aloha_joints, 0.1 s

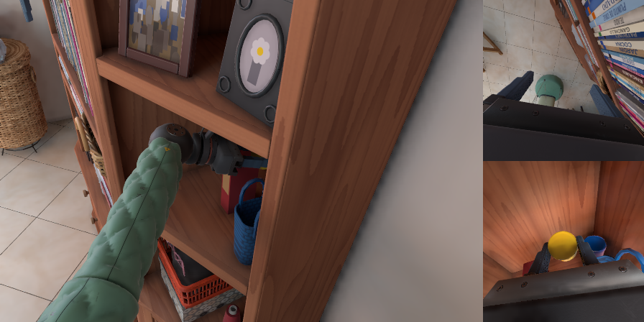R joints 61 107 -59 113 24 -68 82, 583 -906 236, 50 -82 -27, -84 -53 5, 49. L joints 118 14 -97 74 -64 98 -120, 829 -82 341, 0 0 -100, 0 -100 0, 110. Torso joints 610. Camera -59 -995 754, 75 16 -64, 27 -96 7
[2.058, 0.240, -1.685, 1.284, -1.121, 1.704, -2.094, 1.00, 1.057, 1.861, -1.032, 1.979, 0.423, -1.185, 1.427, 0.44, 0.610]

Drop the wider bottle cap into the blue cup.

[2.058, 0.240, -1.685, 1.285, -1.121, 1.705, -2.094, 1.00, 1.040, 1.807, -1.009, 1.862, 0.399, -1.257, 1.411, 0.40, 0.610]
